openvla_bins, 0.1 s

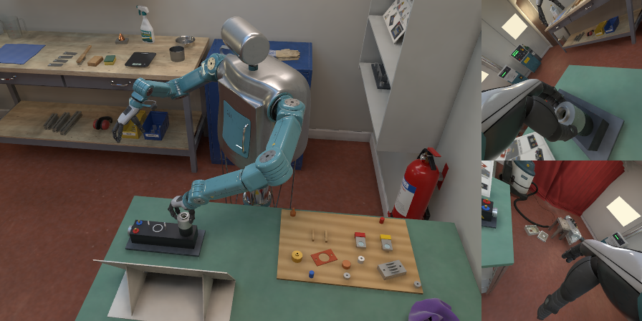R -489 -113 1772, 1 77 64, -83 37 -43, 96, tips 15 -12 123, 21 106 124, 4 106 125. L -216 218 1519, 1 77 63, 87 31 -39, 45, tips 16 -17 125, 25 -77 126, 6 -76 126. Base. Camera 1283, -1 -77 -64

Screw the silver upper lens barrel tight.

128 128 128 128 128 128 255 128 128 128 128 128 128 128 128 128 128 129 128 128 148 145 79 128 128 128 128 128 128 128 128 128 128 128 128
